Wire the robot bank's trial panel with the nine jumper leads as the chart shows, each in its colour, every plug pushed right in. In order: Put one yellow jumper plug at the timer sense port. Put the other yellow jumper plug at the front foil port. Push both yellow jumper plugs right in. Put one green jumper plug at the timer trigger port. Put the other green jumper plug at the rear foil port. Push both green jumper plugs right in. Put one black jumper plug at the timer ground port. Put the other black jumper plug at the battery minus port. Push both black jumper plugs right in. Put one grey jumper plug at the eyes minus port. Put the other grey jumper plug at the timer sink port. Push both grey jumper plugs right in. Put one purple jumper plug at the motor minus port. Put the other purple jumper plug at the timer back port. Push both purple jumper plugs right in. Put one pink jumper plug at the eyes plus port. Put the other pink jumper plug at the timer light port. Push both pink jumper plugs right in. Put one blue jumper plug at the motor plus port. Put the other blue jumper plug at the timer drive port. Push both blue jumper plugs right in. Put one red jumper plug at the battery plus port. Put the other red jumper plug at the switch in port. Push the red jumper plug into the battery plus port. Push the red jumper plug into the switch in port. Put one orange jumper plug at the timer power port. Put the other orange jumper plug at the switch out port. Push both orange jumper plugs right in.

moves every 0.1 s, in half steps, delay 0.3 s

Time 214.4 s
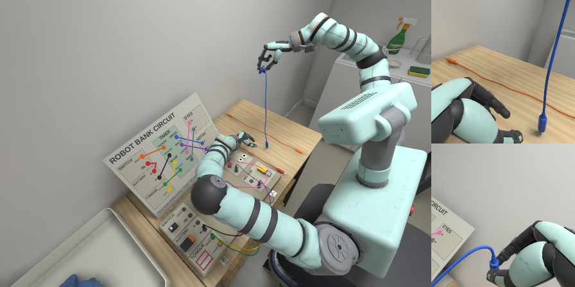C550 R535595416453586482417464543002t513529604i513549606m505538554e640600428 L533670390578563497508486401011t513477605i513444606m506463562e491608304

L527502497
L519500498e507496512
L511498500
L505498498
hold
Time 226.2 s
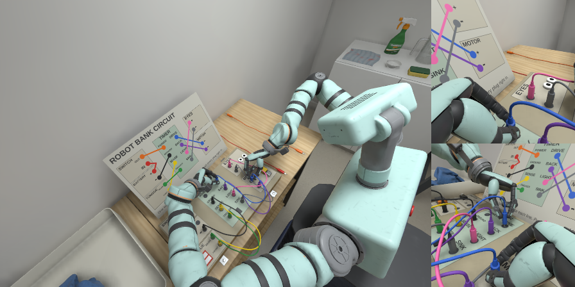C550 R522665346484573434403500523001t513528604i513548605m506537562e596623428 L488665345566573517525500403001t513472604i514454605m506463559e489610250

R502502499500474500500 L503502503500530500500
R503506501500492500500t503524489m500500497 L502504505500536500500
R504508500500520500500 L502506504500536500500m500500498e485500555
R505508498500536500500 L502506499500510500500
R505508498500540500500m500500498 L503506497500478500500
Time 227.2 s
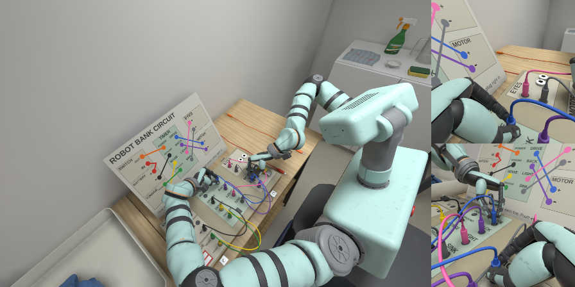C550 R522666346468573439411500547000t514530604i513548605m506537555e592625426 L488666345567573515521501402001t514471604i514454605m506462553e488611251

R498506501500460500500 L503504501500520500500
R498506501500460500500 L500506504500534500500
R499502498500464500500 L502506504500538500500
R502500499500492500500 L503502503500540500500
R505502498500522500500 L503500501498536501500
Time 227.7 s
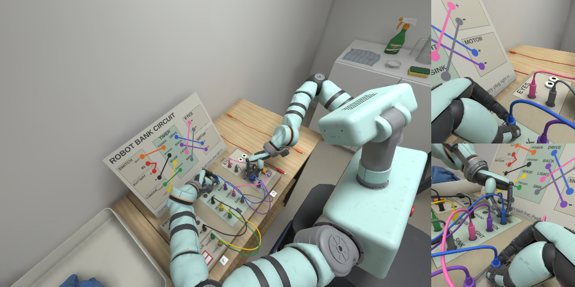C550 R522667346485573433403500523000t514530604i513548605m506538553e596625428 L488666345566573517525500403001t514471604i514454606m506462553e489612249

R507502497500534500500 L504502498498508501500
R507502497499538498500 L503502497500478500500
R507502495499540498500 L501502493500464500500
R505502496500536500500 L501502493500462500500
R504502498501510502500 L504502494500462500500
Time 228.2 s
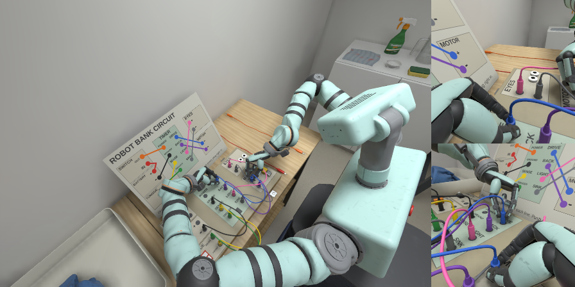C550 R522667346477573435406500534000t514530604i513548605m506538553e595625427 L488667345568573505507500400001t514471604i514453606m506462553e486612256

R500504500500480500500e514500507 L502502495500464500500
R498504501499466498500 L502502499500490500500
R498504501500464500500 L501502502500518500500
R498504501500476500500 L501504502498520501500
R500504500500490500500
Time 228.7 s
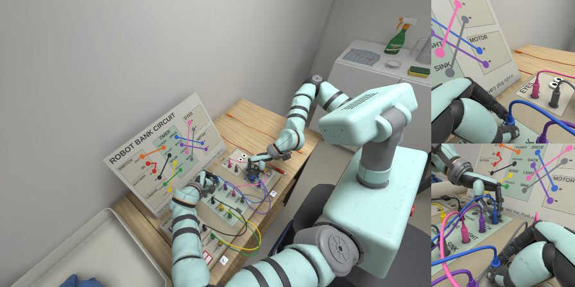C550 R522667346475573436407500537000t514530604i513548605m506538553e594626427 L488667344564573524535501406000t513471604i514453606m506462553e490612247

R502502499
L501502497500500500500
hold
Lt502481492i504521490
Rt500518493i503482492m500500501 Lt500492498i501508497
Rt499505498i501495497m500497504 Lt500501500i500499500
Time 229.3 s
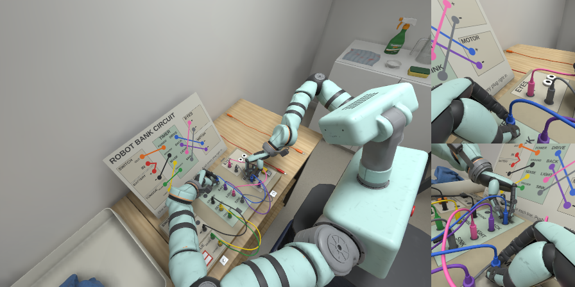C550 R522667346484573433403500523000t515530604i513548605m506538553e596624428 L488667345566573517525500403001t514471604i514453606m506462553e488612250

Rt498494501i499506500m500498507 Lt500501500i500499500
Rt497492501i496508500m499500507 Lt500502500i500499500
Rt498492500i498508500m499501505 Lt500502500i500499500
Rt499496500i499504500m500500502 Lt500505500i500495500m500500501
Rt500499500m500500502 Lt499506500i499492499m500502503
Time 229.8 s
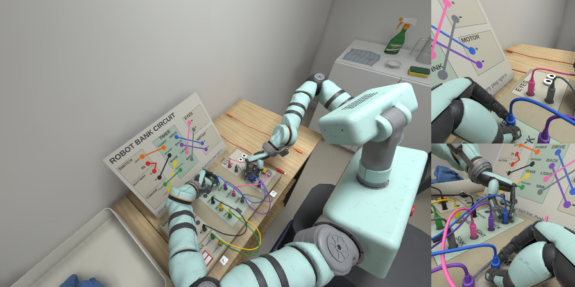C550 R522668346484573433403500523004t514527604i514551605m506536558e596624428 L488668345566573517525500403004t514473604i513451606m506462553e488612250

Rm500500501 Lt499503500i499494499m500502504
Lm500500504
Lm500500504
Ri500499500 L503496501i500501500
R504496500 L503494501i500501500
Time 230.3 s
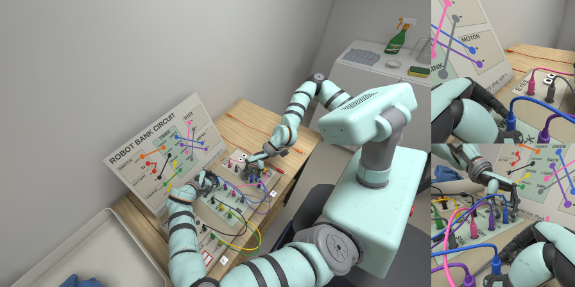C550 R522668346484573434403500523012t513522605i513557605m505536562e596624428 L488668344566573517525500403012t513478604i513443605m506464557e489612250

R503490503 L500490500m500500502
R505482507 L497482497
R506472515 L489470496m499500502
R509460525 L483460496
R510448537507496501500 L480450500500502500500m500499501
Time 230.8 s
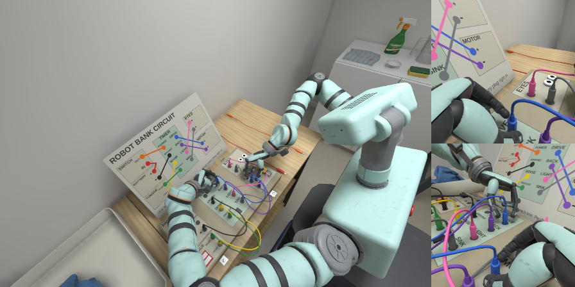C550 R522667346484573433403500523012t513522605i513556605m505536562e596624428 L487667344566573517525500403011t513478604i513444605m506464560e489612250

R512442547512492503500 L478440505500506500500m500499501
R513434555518490507500 L482434514500508500500
R512432562526488508500 L488434523497510499500
R509438561528484510500 L496442526497510499500
R505448561530482509500 L501452528500510500500
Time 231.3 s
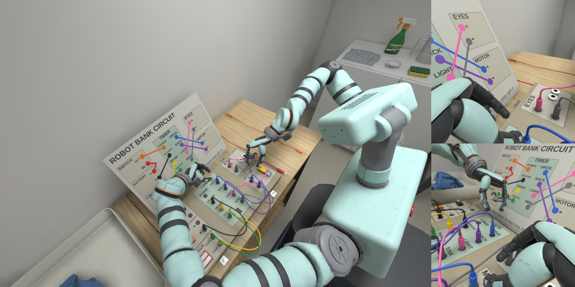C550 R524654356485577438402497520012t513522605i513556605m505536562e606612429 L481654345567573515522500402012t513478604i513444605m505464562e489609250

R498466555531480511500 L508466529500508500500
R492480552529480511500 L517480530499506498500e498486540
R488490547529480511500 L524492529499506498500
R485496546529478511500 L527496527497504499500
R484500544529478511500 L527498527497504499500
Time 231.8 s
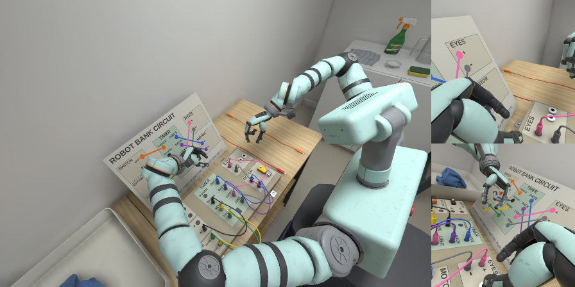C550 R524641375485591460401483499012t513522605i513556605m505536562e618606430 L482641353569572508513498401012t513478604i513444605m505463562e488604262

R485500541530480513500 L530500528499504498500
R483500542530480513500 L530500528499504498500
R484500544529480511500 L527500527
R484500544529480511500 L527500527499504498500
R485500546529480511500 L527500527499504498500
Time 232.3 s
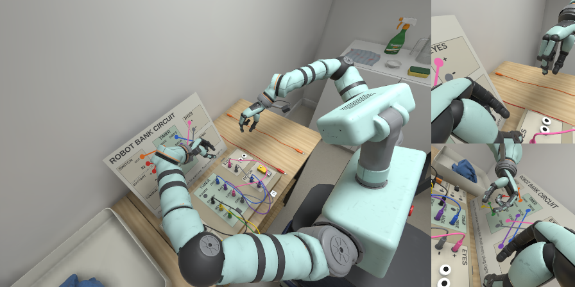C550 R520642387481596481406476476012t513522605i513556605m505536562e617610431 L488642360570571504509496400012t513478604i513444605m505463562e488603268

R485500546529480511500e490514502 L528500529497504499500
R484500544528478514500 L528500529497504499500
R485500541528478514500 L527498527499504498500
R483502542530480513500 L529500527499502498500
R477510543530484513500 L530504524
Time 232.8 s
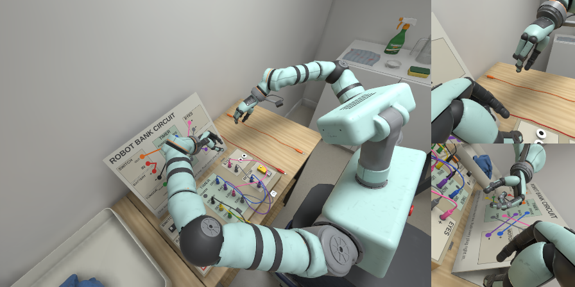C550 R514642401470595504417477449012t513522605i513556605m505536562e615616433 L496642369571570499504494400012t513478604i513444605m505463562e488601277

R471522539531486511500 L532510523499498498500
R461534535532488512500 L535516520497492499500
R451548532532492514500 L538522516497488499500
R443558529534496513500 L539528515499486498500
R440564528534496513500 L541532515499484498500
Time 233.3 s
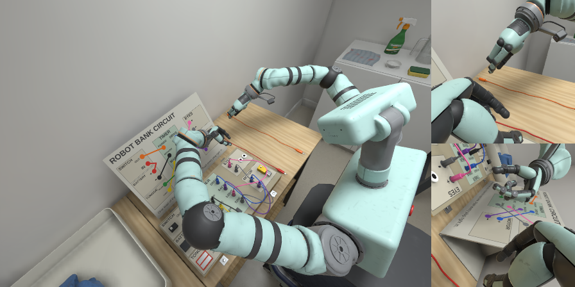C550 R505648414458587525429485431012t513522605i513556605m505536562e610623433 L504645376572569499506493400012t513478604i513444605m505463562e488601282

R444566527530496513500e458540488 L537536510499486498500
R453562523525498513500 L532538508499488498500
R466552517517500510500 L522540506499490498500
R477542512511500506500 L513536501e498508520
R487528506 L508528499500498500500
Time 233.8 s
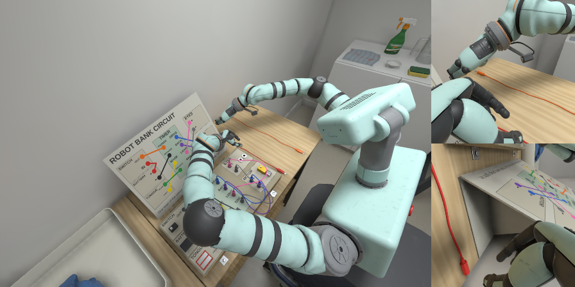C550 R489665423447572545434498425012t513522605i513556605m505536562e599633431 L514655380573568507518491402012t513478604i513444605m505463562e488601284

R496516502 L504518498
hold
L502500499
hold
hold
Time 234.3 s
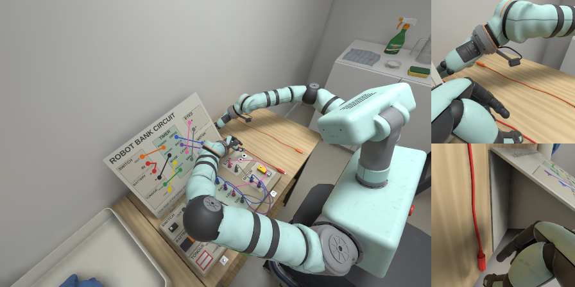C550 R485673425445568549434500425012t513522605i513556605m505536562e596638430 L515663381573567509521490403012t513478604i513444605m505463562e488603286

hold
hold
L501496497
R503498497 L501498497
L501498497
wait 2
R497500497
R490506498
R483514496
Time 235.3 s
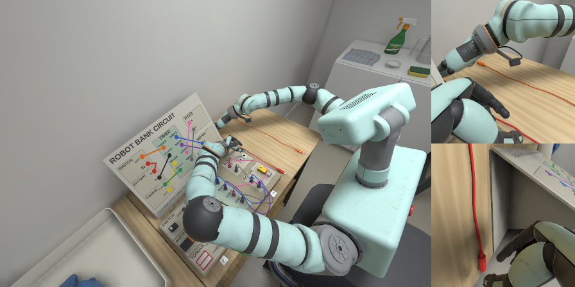C550 R485673425445568549434500425012t513522605i513556605m505536562e596638430 L515663380573568509521490403012t513478604i513444605m505463562e488603286

R481518497
R488518497
R497516497
R501510497
R504504498
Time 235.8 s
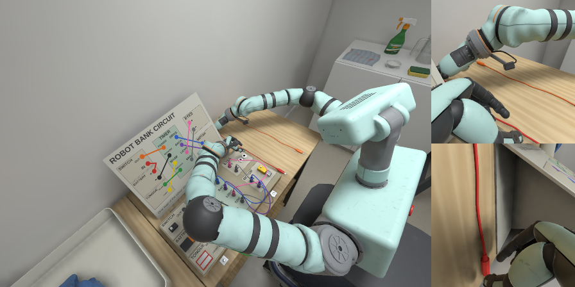C550 R481677425445568549434500425012t513522605i513556605m505536562e592641427 L515663380573568509521490403012t513478604i513444605m505463562e488603286

hold
R504498498
Rt500503500i500498500
Rt500505500i500496500
Rt500506500
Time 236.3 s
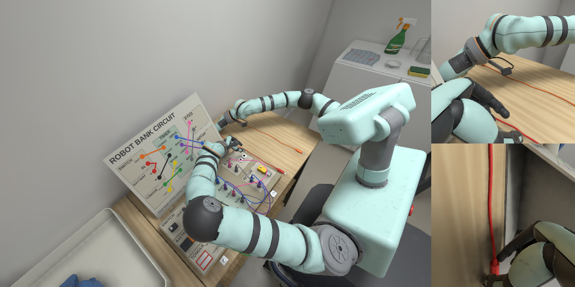C550 R481679424445568549434500425012t512522605i513556605m505536562e592642427 L515663380573568509521490403012t513478604i513444605m505463562e488603286

Rt500505500i500495500
Rt500505500i500495500
Rt501505500i501495500
Ri501494500
Rt501504498i501495498
Rt501509496i502490496m500500498
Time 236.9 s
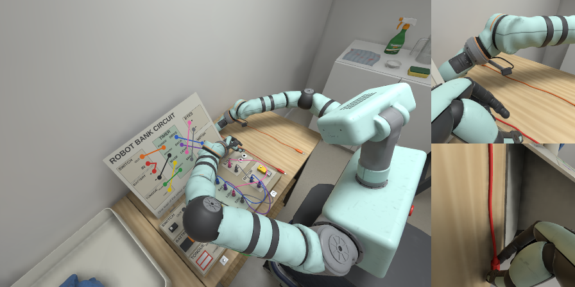C550 R481679424445568549434500425003t512529605i513552606m505536562e592642427 L515663380573568509521490403012t513478604i513444605m505463562e488603286

Rt501513495i502487495m500500497
hold
Rm500500497
hold
Rm500500497
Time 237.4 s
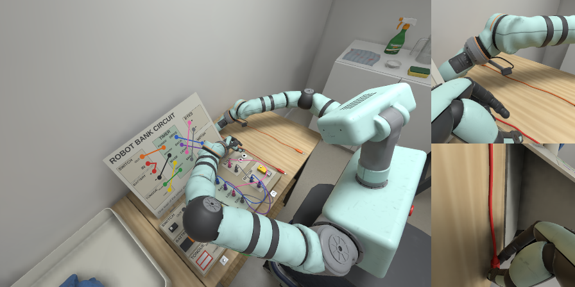C550 R481679424445568549434500425000t512531604i513550605m505537560e592642427 L515663380573567509521490403012t513478604i513444605m505463562e488603286

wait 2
R506492499t502511496m500500498
R510484502498502501500
R515464504494504501500t502510497i502490496m500500498
R524446505489508500500t501506499i501494498m500500498
R530428509481514502500t500505499i501495498m500501499
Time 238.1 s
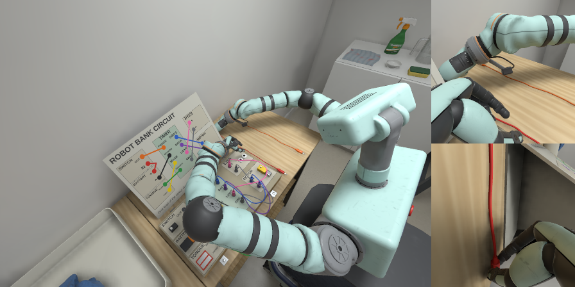C550 R481679425445568549433500425000t513531604i513550605m505537556e592642427 L515663380573567509521490403012t513478604i513444605m505463562e488603286

R534416509473518503500
R535408511470520502500t501507498i501494498
R535410511470522502500t501508497i501492498e527454508
R535410511470522502500t501510497i501491497
R535412511470522502500t501508497i501492497m500500499
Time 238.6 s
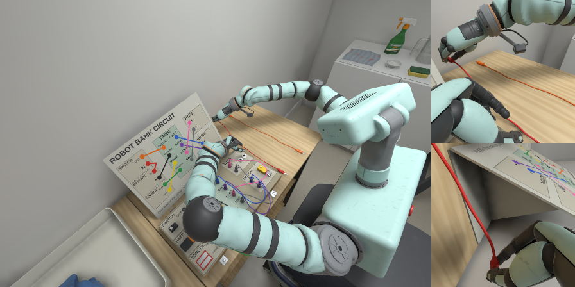C550 R489661427450575543425487435002t513530605i513550605m505538554e599634431 L515663380573567509521490403012t513478604i513444605m505463562e488603286

R535414511469522503500t500506498i501493498
R537414510469522503500t501505499i501495499m500499500
R539418509470522502500m500499501
R538420507470522502500
R538420507470522502500t500506498m500500501e524464496
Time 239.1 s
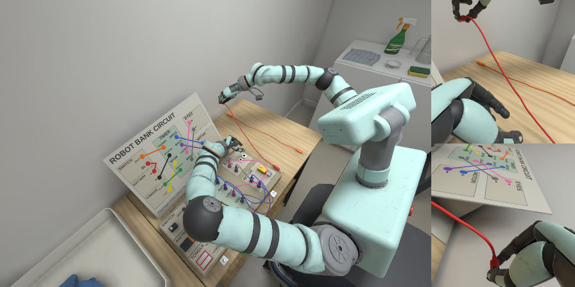C550 R499636430456585528413468462002t513530604i513550605m505538553e610620433 L515663380573567509521490403012t513478604i513444605m505463562e488603286

R538420507470522502500e525466493
R540426502469522503500e524470494
R543432494469522503500e528472494
R546438486470520502500e530472493
R547440482470520502500
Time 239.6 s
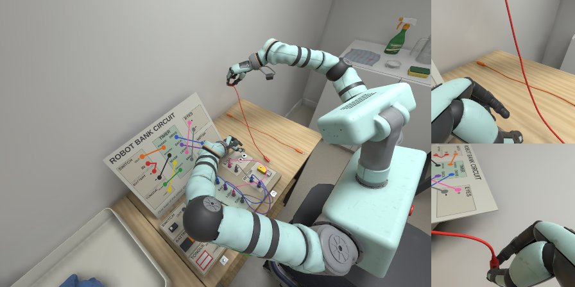C550 R508617432458590513409459489001t512530604i513550606m505537555e616612432 L515663380573568509521490403012t513478604i513444605m505463562e488603286

R549446478470522502500
R550452474473520503500t502507498i501493497
R547462468475518502500t502508498i501492497
R548474464477516501500t502507498i501493498m500500499
R548480459478514501500t501508498i501493498
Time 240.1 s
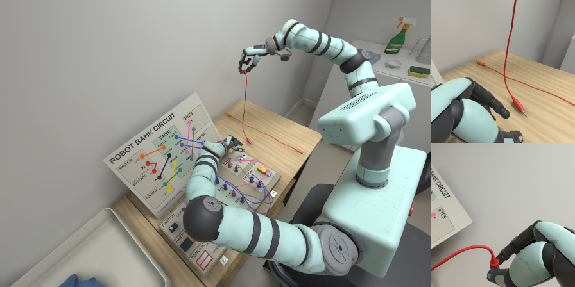C550 R521601428456590495411458520001t512530604i513550606m505537555e627604430 L515663380573567509521490403012t513478604i513444605m505463562e488603286

R545482458480514500500t501509497i501491497m500501499
R534486468485510500500t501510496i501490496m500501499
R522490480491506500500t501511496i502489496
R510494489t501510497i502490497
Rt501507498i501494498
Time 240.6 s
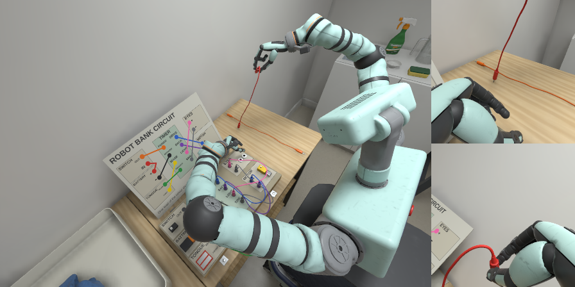C550 R533595417453587484417463541001t513530604i513550605m505538554e638600428 L515663380573568509521490403012t513478604i513444605m505463562e488603286

Rt500505499i500495499m500499501
hold
Rt501506498m500499502
hold
hold
